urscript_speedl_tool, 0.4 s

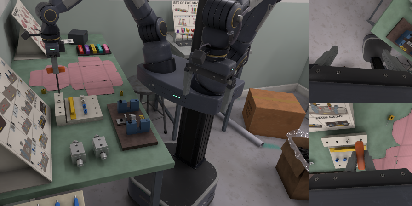R -370 459 961, 1 100 1, -35 -1 94, 17. L 162 346 604, 0 100 0, -75 0 66, 110. Base. Camera 633, 4 52 85, 100 -7 0

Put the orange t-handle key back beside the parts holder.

speedl(in_tool([0.004, 0.004, 0.008, 0.00, 0.00, 0.00]), a=5) # right
rq_move(254) # right
speedl(in_tool([0.000, 0.000, 0.000, 0.00, 0.00, 0.00]), a=5) # left
rq_move(0) # left
set_base([0.000, 0.000, 0.000])
